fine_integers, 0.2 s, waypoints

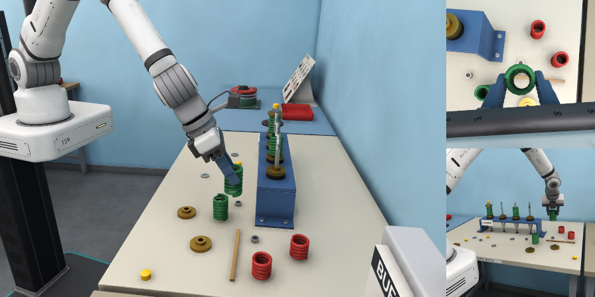R 724 -119 184, 47 20 -86, 41 -91 1, 41. Base. Camera 928 -724 507, -32 87 -38, 94 35 1
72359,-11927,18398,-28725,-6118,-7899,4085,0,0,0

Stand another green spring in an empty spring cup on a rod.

73180,-7389,21862,-28465,-6569,-7938,2610,7,0,0
